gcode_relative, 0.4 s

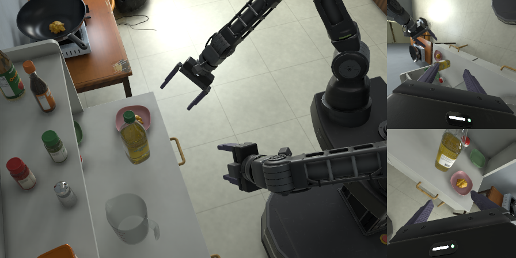R 583 -387 906, 62 -3 -78, 61 -61 51, 110. L 558 17 1083, 19 -64 -74, 5 76 -65, 72. Camera 801 536 2048, -16 -55 -82, -95 31 -1

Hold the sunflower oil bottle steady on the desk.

T1 G91 G1 X44.8 Y53.6 Z-40.4 A24.0 B-10.2 C-3.7 S110.0
T2 G91 G1 X39.7 Y-27.1 Z-4.2 A7.6 B-15.3 C-21.8 S65.6
